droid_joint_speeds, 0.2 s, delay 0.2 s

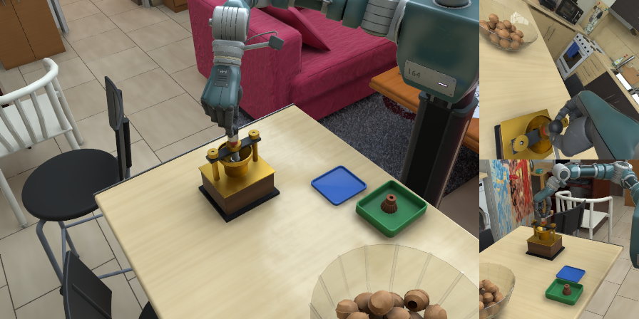R joints 109 60 -98 102 96 -60 9, 568 -183 209, -1 0 -100, 83 56 -1, 9, tips 14 30 124, 17 63 125, 6 45 63, -10 43 56, -22 42 51. Torso joints 680. Camera 1013 424 796, -45 -59 -67, -76 65 -7

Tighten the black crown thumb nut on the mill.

[0.00, 0.00, 0.00, 0.01, 0.00, 0.00, 0.00, 0.85, 0.000, -0.012, 0.001, 0.002, 0.017, 0.001, 0.000, 0.000, 0.000, 0.000, 0.000, 0.000, 0.000, 0.000, 0.000, 0.000]
